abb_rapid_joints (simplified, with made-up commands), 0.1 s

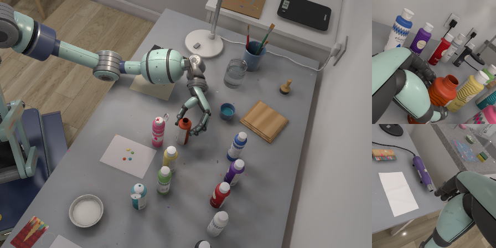R joints 110 15 -85 87 -107 90 -109, 589 18 1038, 0 0 -100, 100 0 0, 96, tips 15 -12 123, 21 106 124, 4 106 125, -13 107 122. L joints 7 49 57 63 88 -87 6, 417 681 856, 48 -77 -41, -85 -53 0, 37, tips 15 -19 125, 21 -70 125, 4 -71 126, -12 -67 122. Torso joints 260. Camera 898 395 1722, -47 28 -83, 35 93 11
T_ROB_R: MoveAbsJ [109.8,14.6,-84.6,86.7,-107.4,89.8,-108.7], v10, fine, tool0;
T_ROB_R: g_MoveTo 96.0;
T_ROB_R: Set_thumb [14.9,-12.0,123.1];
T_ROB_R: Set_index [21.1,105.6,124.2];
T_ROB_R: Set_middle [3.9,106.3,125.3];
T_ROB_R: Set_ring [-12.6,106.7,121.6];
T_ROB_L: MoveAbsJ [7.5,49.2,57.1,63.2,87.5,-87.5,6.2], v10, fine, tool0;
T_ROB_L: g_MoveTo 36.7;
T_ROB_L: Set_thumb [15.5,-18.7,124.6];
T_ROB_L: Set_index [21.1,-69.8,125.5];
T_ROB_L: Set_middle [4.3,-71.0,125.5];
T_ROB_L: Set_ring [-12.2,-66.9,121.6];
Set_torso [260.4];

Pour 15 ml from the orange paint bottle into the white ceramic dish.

T_ROB_L: g_MoveTo 20.5;
T_ROB_L: Set_thumb [16.5,-37.7,120.6];
T_ROB_L: Set_index [21.1,-59.8,123.5];
T_ROB_L: Set_middle [4.3,-67.0,124.5];
T_ROB_L: Set_ring [-12.2,-66.0,121.6];
